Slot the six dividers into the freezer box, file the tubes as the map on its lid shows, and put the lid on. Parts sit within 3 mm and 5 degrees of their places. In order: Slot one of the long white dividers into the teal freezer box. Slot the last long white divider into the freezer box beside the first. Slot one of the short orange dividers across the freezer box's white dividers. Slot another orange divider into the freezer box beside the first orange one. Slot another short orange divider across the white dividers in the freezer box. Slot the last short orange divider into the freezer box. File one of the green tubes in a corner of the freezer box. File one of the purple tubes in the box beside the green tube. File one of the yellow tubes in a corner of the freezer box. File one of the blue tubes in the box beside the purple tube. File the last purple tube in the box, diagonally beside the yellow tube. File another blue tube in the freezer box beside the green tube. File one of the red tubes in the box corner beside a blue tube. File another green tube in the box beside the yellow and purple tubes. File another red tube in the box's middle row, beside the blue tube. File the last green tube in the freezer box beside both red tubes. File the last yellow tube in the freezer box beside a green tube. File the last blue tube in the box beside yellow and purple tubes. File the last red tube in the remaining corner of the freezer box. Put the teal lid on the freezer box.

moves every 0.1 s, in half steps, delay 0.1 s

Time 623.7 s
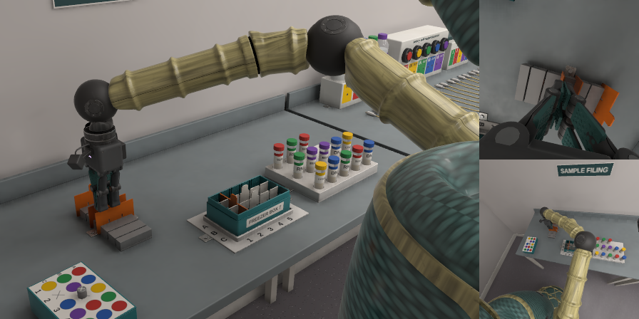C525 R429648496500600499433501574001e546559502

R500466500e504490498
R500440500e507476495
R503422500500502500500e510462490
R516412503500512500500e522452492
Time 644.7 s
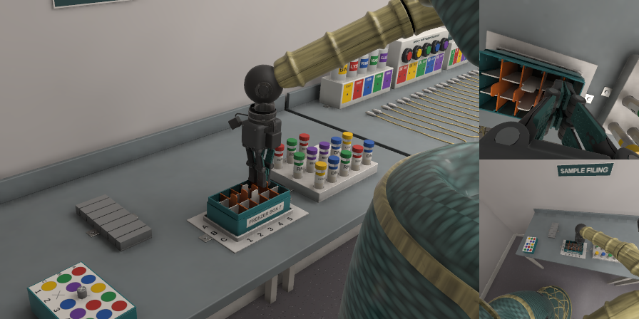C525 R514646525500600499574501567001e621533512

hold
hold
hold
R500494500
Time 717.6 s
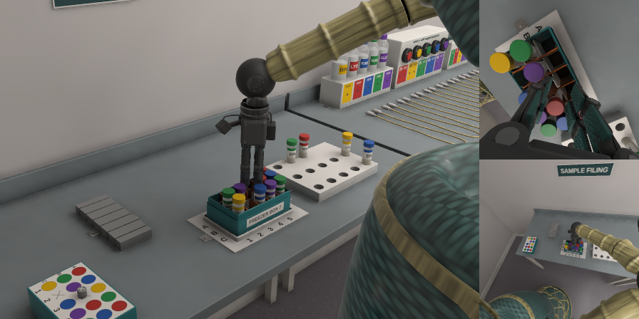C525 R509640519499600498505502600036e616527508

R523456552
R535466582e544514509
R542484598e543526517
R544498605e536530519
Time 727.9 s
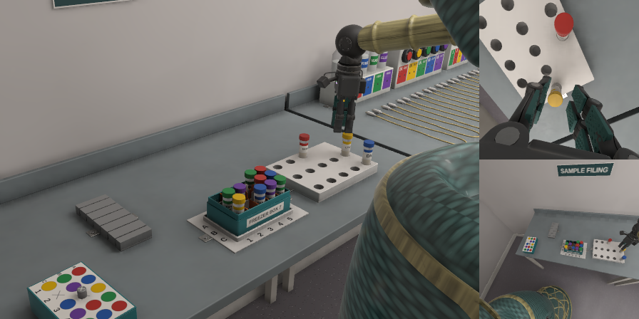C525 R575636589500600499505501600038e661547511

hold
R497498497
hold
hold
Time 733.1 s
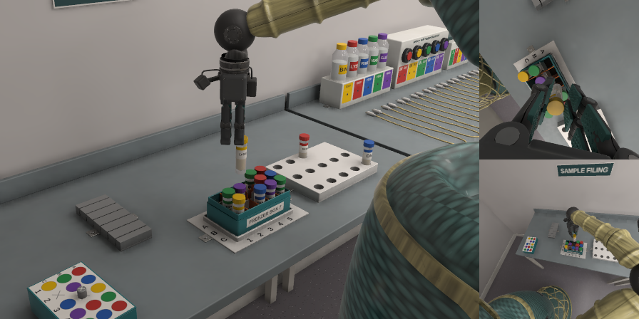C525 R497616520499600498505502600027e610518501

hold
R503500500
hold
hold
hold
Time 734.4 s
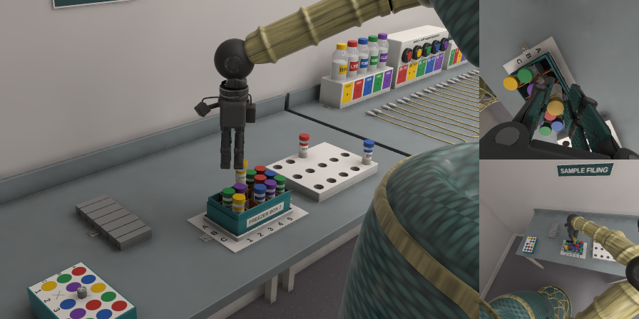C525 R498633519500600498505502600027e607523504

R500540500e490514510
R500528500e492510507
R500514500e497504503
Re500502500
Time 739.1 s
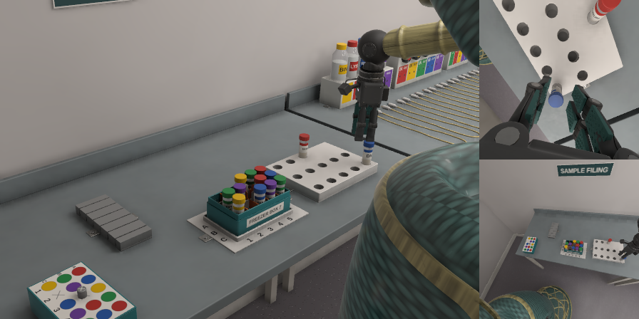C525 R587638575500600499505501600038e677546503

R498524499
R498514499
hold
hold
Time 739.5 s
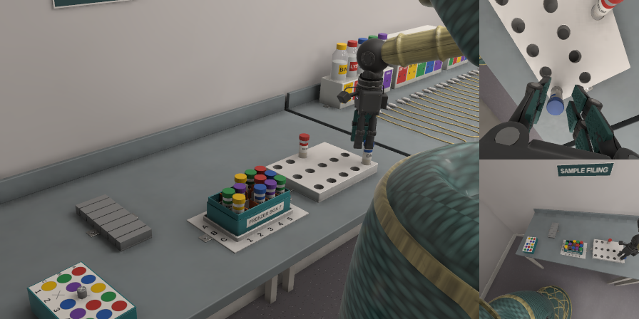C525 R587642575500600498505502600038e676546504

R500500500500500500484
hold
hold
R498498499
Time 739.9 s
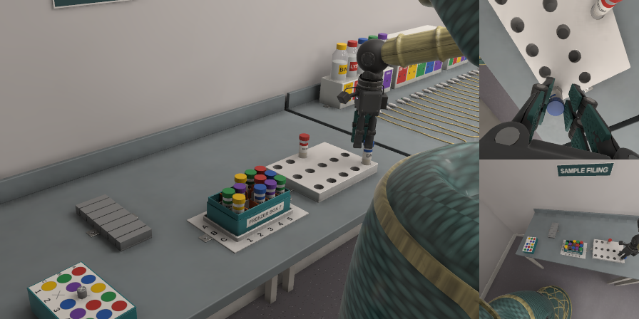C525 R587642575500600498505502600027e676547504

hold
R498498499500500500494
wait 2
R500486497e507504498
R500474497
R500464497
R498454499
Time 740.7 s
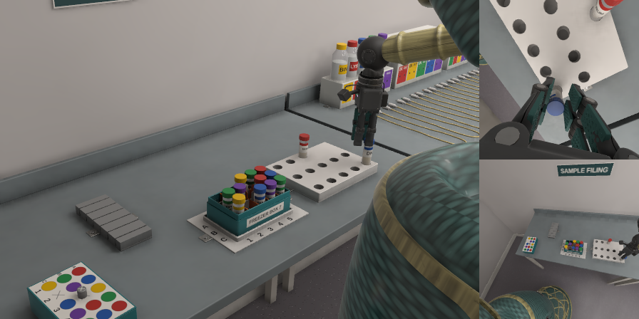C525 R587639575499600499505501600027e677546503

R498434499
R495414496e504474483
R478408485e497470485
R458414472
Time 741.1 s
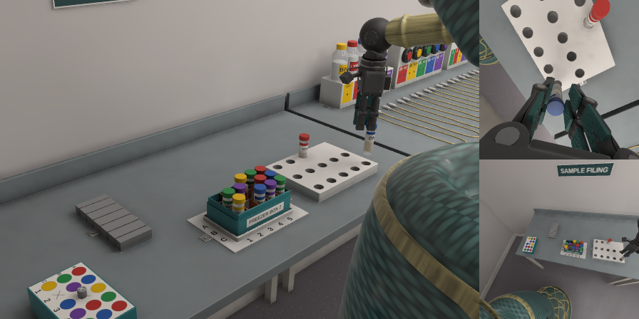C525 R586624575499600499505501600027e677541499

R434442457
R417470447e456466501
R409492440e452472505
R411498442e448472507
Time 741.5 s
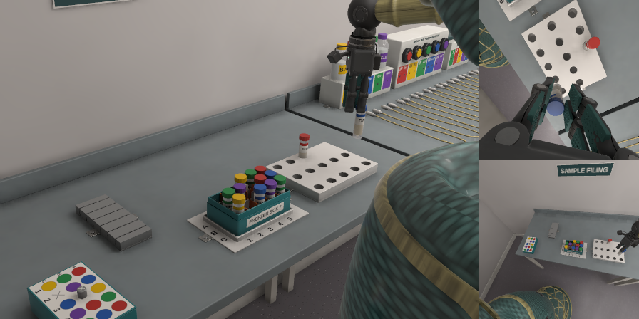C525 R571613565500600499505501600027e668533499

R408500442e444472506
R407500441e441474507
R408500439e439474505
R409498440e435472504
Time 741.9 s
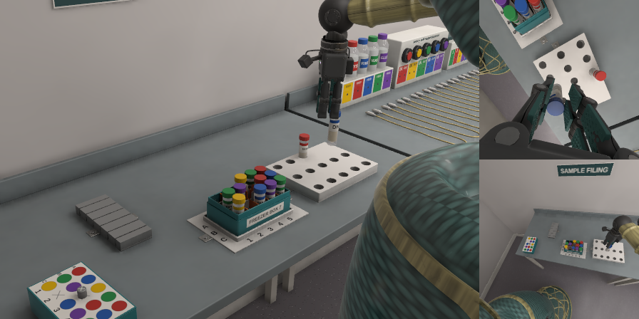C525 R554613554500600499505501600027e658528500

R408498442e433476503
R407500441e429478502
R409500440e429478499
R409500440e426478500
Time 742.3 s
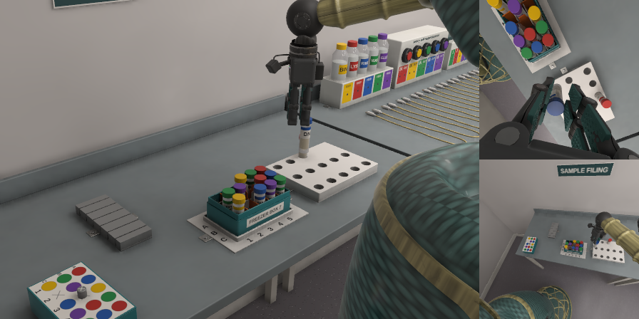C525 R534613542500600498505502600027e643522501

R409500440e424480498
R410500443e423482494
R408498442e421486493
R408500442e419488492
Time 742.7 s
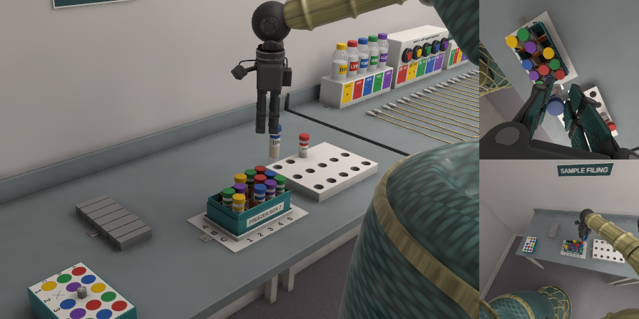C525 R515613529500600498505502600027e626517500

R411502442e421490490
R419506448502500501500e426494490
R440512462
R466516478
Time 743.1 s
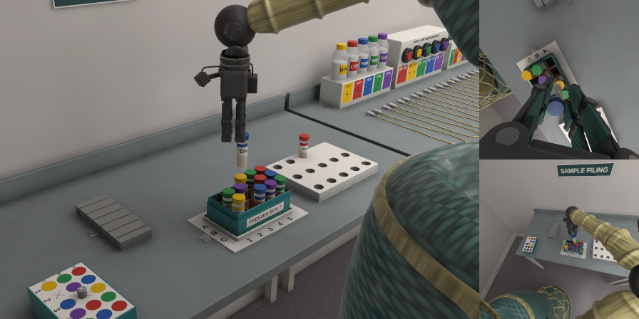C525 R494614516500600499505501600027e605515498

R486510492
hold
R500500500
hold
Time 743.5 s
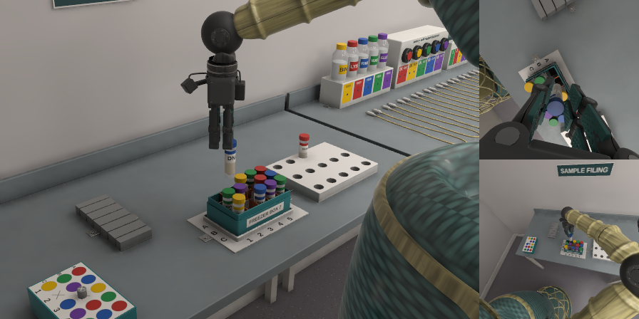C525 R491616514499600499505501600027e604516498

hold
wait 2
R503498500
hold
hold
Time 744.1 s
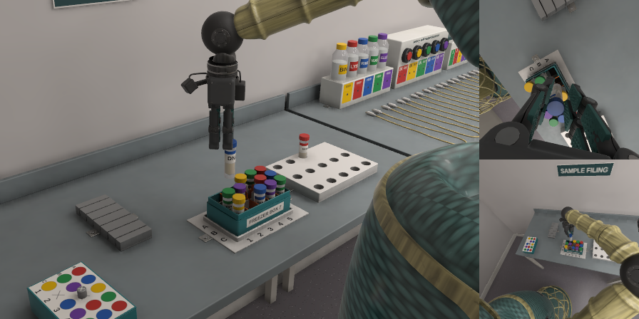C525 R491616514499600499505501600027e604516498

hold
R498518499
R500536497
R501548498
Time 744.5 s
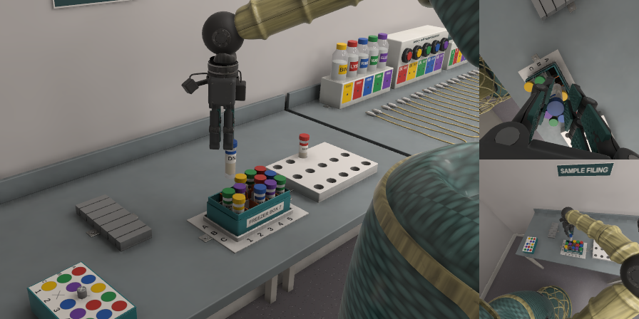C525 R491619514499600499505501600027e603516498

R500550500e490518515
R500554500
R500556500
R500556500
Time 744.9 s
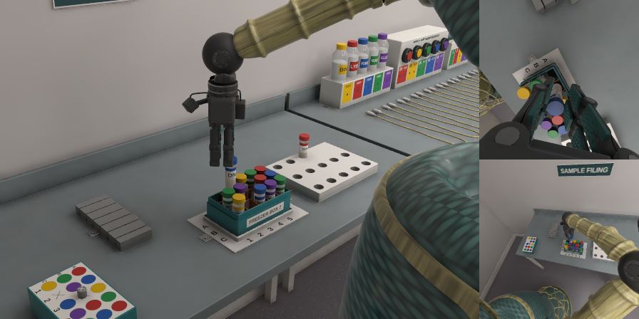C525 R492630514500600499505501600027e600520501

R498550499
R500540497e490518512
R500528500
R502516501
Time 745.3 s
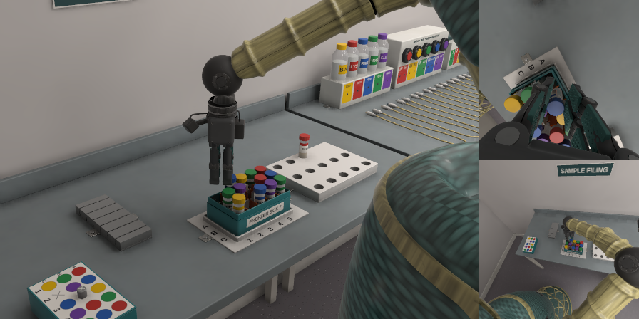C525 R491639514500600499505501600027e597523503

hold
hold
R498500499500500500510
R500500500500500500507
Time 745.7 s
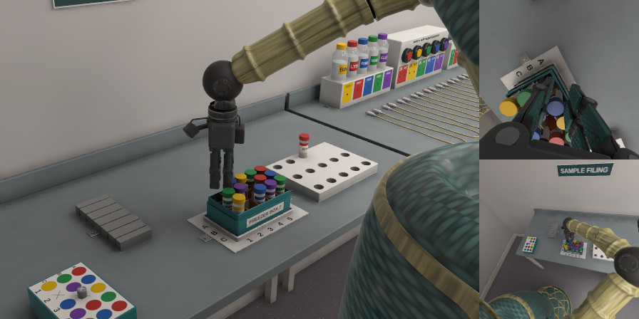C525 R492641514500600499505501600027e597524504

hold
hold
R498490499
R498478499
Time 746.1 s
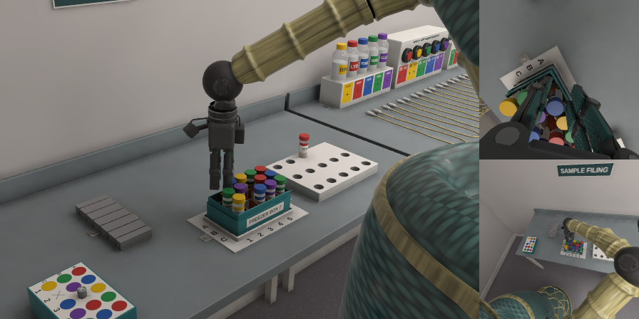C525 R492641514500600499505501600034e597524503

R510464510500500500504
R527456534
R543462558e557502509
R556480573e562514519
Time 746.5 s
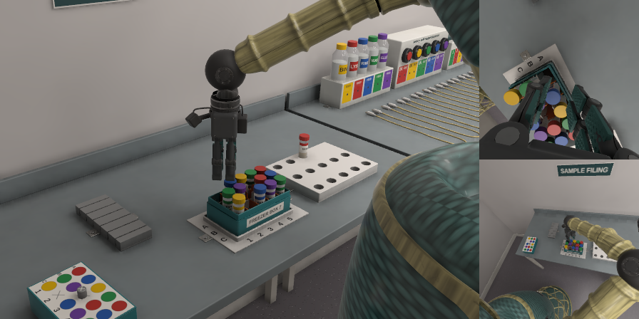C525 R494634517499600499505501600039e601522503

R560494582e559520519
R561498584e555520518
R560500582e550520517
R560498582500500500500e549520516
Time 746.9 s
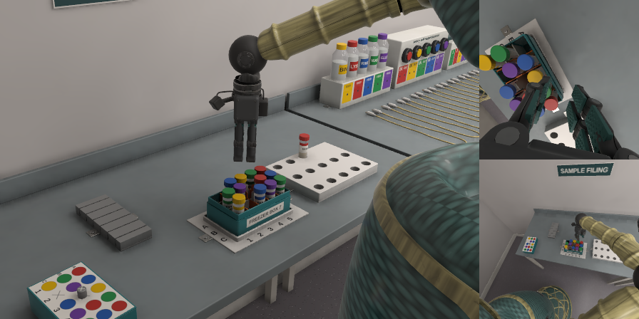C525 R508632536499600499505501600038e617526508

R560500582e546522513
R559500583e544522512
R560500582e541524513
R562498583e537524512
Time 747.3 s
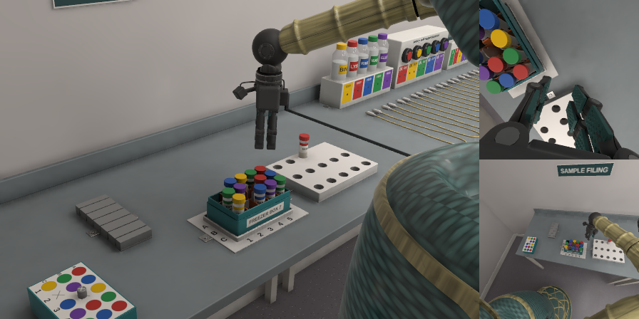C525 R520632552499600498505502600038e625530510

R562500583e534524512
R560500582e530524511
R557502579e526526513
R556506578
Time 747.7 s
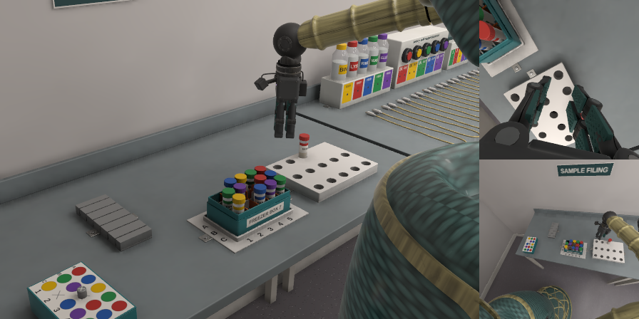C525 R535632572499600498505502600038e634537513

R545514562
R528522538
R510518516
R502508504
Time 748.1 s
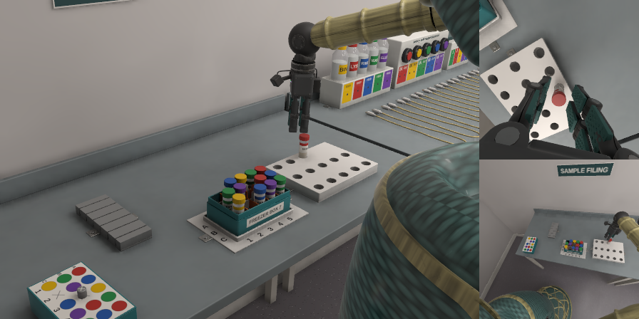C525 R543635583499600498505502600038e636541515

hold
hold
hold
hold
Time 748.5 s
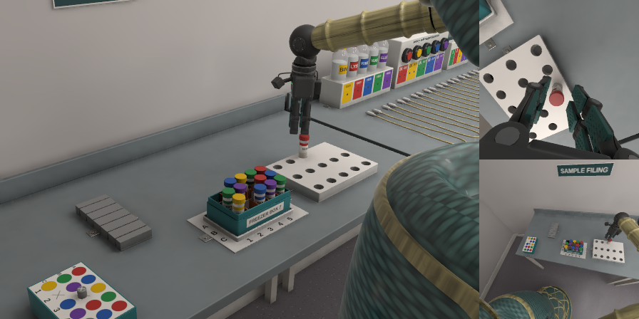C525 R544636584499600499505501600038e636541515

R497498497
hold
hold
hold
R497510500
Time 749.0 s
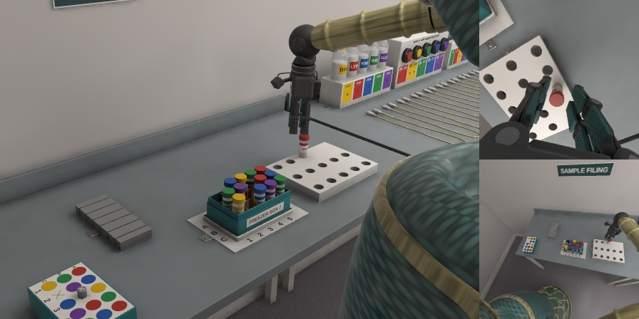C525 R543636584499600499505501600038e636541515

R497522500
R497530500
R498526499
R500514500
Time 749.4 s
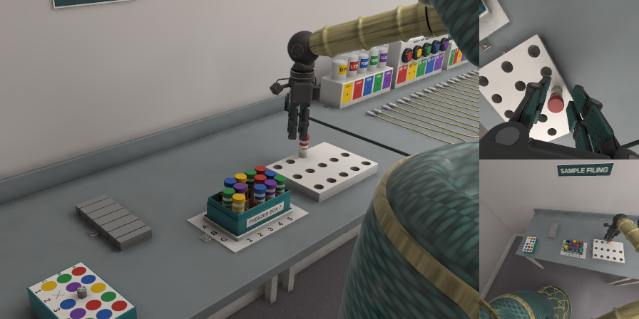C525 R543641584500600499505501600038e635543516

R500504500
hold
R500500497500500500484
hold
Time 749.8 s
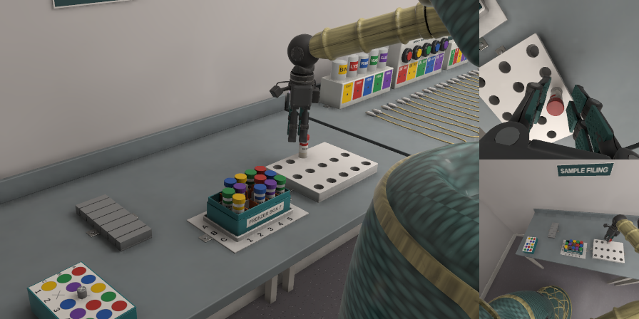C525 R543642584499600499505501600036e635543516

hold
R500498500
hold
R498498499500500500494
Re503506503
hold
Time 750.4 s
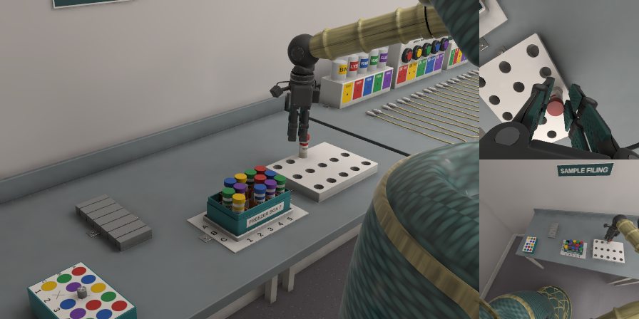C525 R543642584499600499505501600027e635543516

R500500500
R498496499
R498486499
R498472499
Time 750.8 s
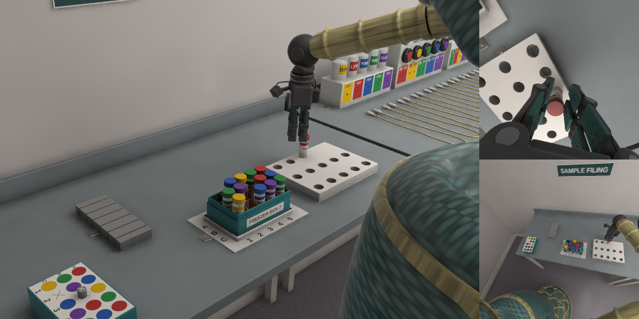C525 R543642584499600499505501600027e635544517

R500462500
R501450498
R500430497e506476487
R495410493e504470483
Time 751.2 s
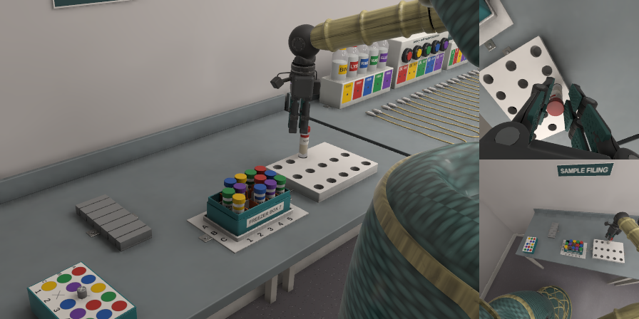C525 R543633584499600499505501600027e636539514

R480406474e498462478
R465418451e490458477
R448448430e482460478
R437476416e475468483
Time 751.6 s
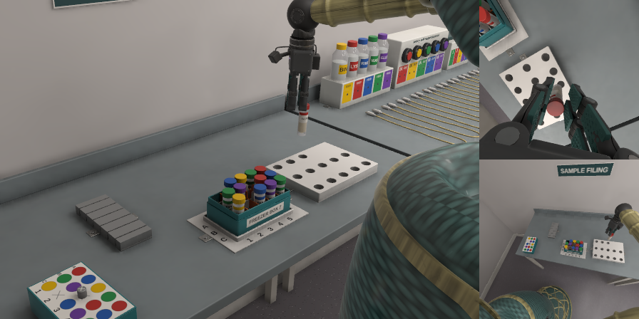C525 R538614577499600499505501600027e635531509

R432496412e468474485
R432498412e466474485
R432500409e463474486
R432500409e460476486
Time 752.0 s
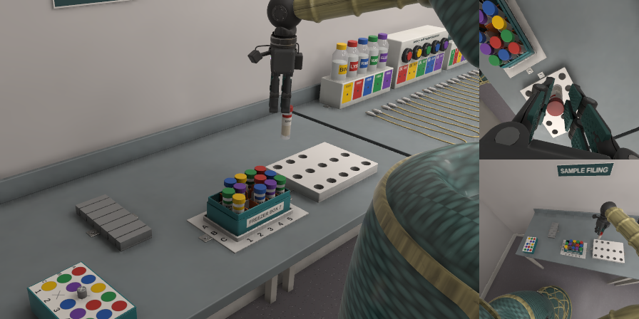C525 R523613558500600499505501600027e627525506

R432500409e456476485
R432500412e453478485
R432498409e450478483
R432498409e447478480
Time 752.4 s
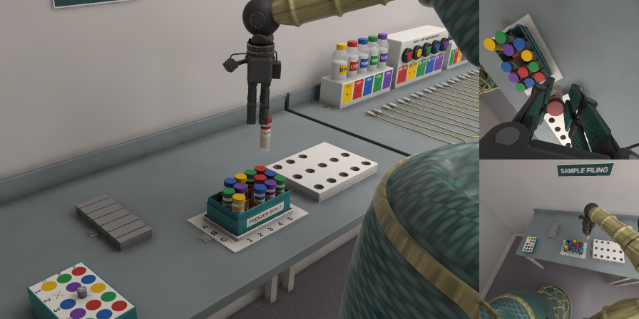C525 R511613541500600499505501600027e620521503

R432500409e444478481
R432500412e441482481
R434504413e439484480
R437506419e442488479
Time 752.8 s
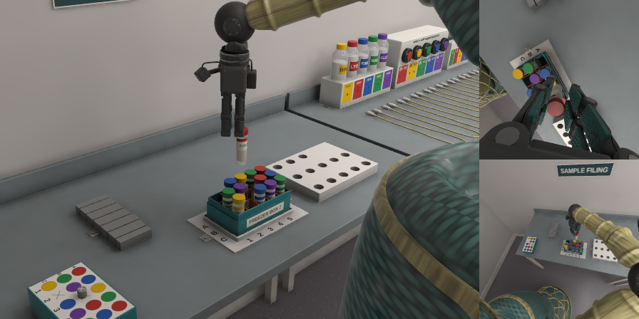C525 R494613520500600499505501600027e604515497

R453512440500500500500e454492487
R473516463e471500495
R490512484
hold
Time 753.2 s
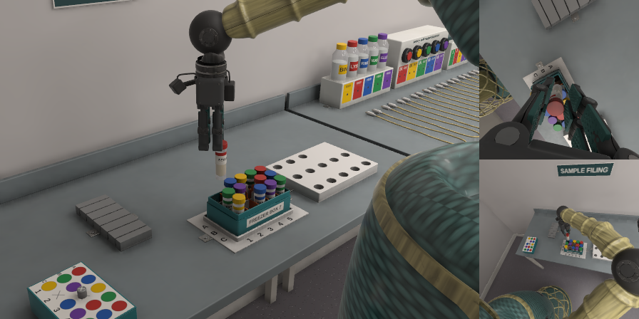C525 R485615509500600499505501600027e598514495

hold
hold
R498516499
R498534499
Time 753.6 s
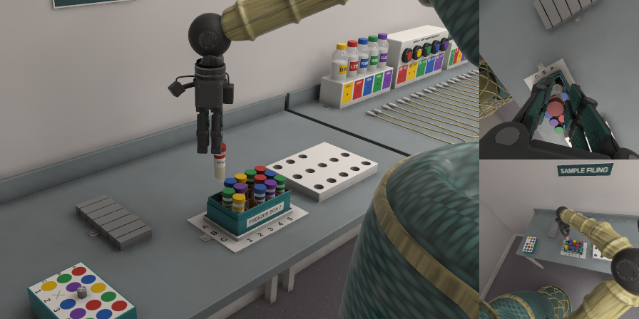C525 R485616508499600499505501600027e597514495

R498546499
R500550500
R500554500
R500558500e486522517
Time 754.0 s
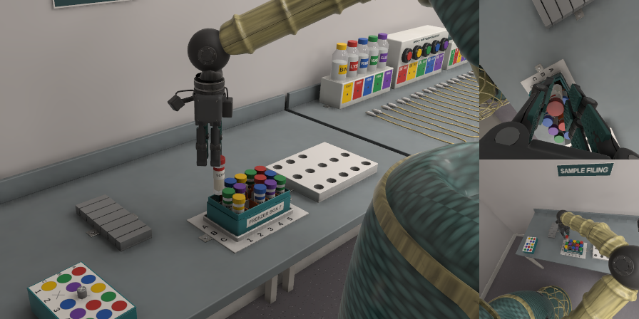C525 R485626508500600499505501600027e593517497

R498556499
R500550500
R500540500
R500528500
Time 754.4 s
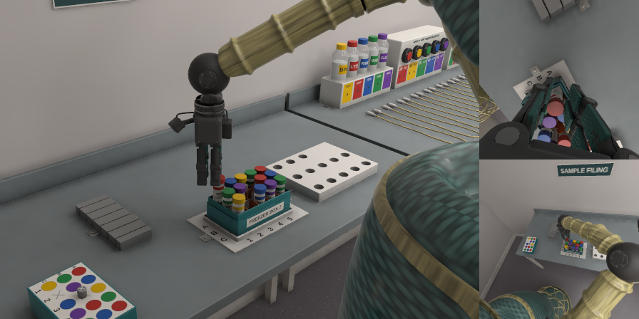C525 R485638508500600499505501600027e590521500

R500514500
hold
hold
hold
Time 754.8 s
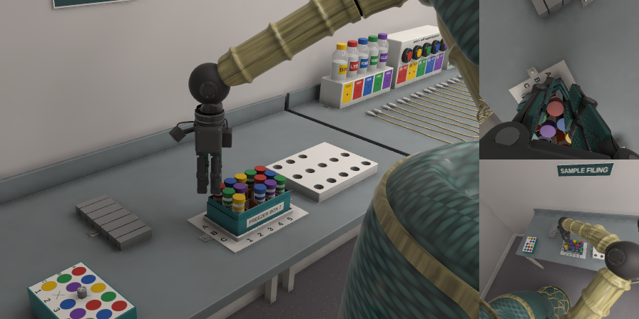C525 R485641508500600499505501600027e589522500

hold
R500500500500500500510
R500500500500500500507
hold
hold
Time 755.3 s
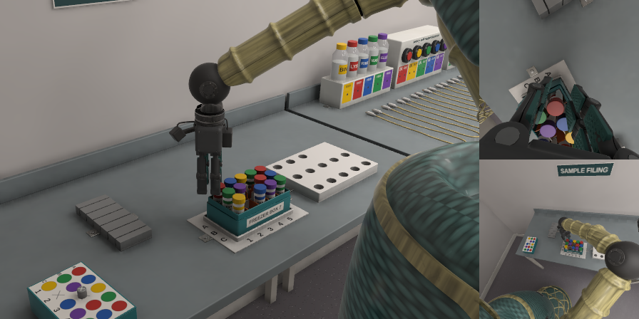C525 R485641508500600499505501600034e589522500

R500490497
R500476497
R491464485500496500500e506490492
R474458462500488500500e494488488
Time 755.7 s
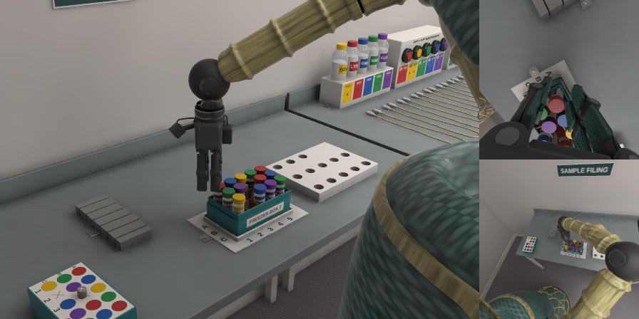C525 R485638508500600499504501600034e590521499

R460464438500482500500e474488482
R449480420500478500500e456490478
R445496412500476500500e445498479
R442502413500474500500e442502479
